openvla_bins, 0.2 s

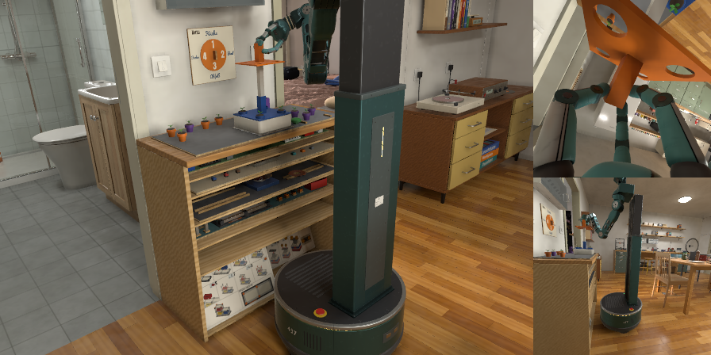R -20 -526 1729, -61 69 -38, 68 22 -70, 27, tips 0 -30 152, 16 9 155, -15 9 155. Base. Camera 1307, -4 -93 -37

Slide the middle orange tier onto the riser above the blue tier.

129 144 135 128 128 128 21 128 128 128 128 128 128 128 128 128 128 128 128
